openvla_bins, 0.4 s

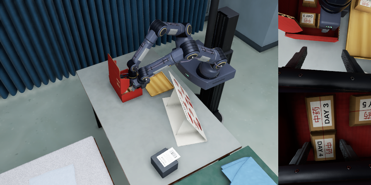R -53 -29 1886, -4 73 69, -45 -63 64, 69. L -1 -37 1724, -15 37 92, 89 -35 28, 80. Base. Camera 2132, -6 -69 -72

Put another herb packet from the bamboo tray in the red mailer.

134 72 92 128 128 128 159 128 128 128 128 128 128 185 128 128 128
